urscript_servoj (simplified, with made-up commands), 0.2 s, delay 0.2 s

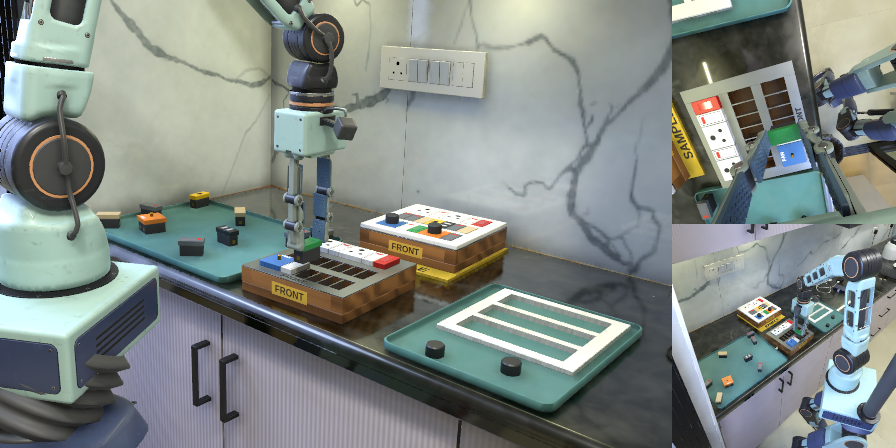R joints 38 8 -9 125 2 48 -111, 281 -260 109, 0 0 -100, -89 45 0, 43. Torso joints 334. Base. Camera -719 -489 421, 94 18 -28, 19 -98 3
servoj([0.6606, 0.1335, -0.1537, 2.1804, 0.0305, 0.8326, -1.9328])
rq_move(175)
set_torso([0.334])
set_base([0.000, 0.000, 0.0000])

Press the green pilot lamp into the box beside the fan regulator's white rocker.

servoj([0.6637, 0.1684, -0.1526, 2.2037, 0.0401, 0.7732, -1.9416])
rq_move(193)
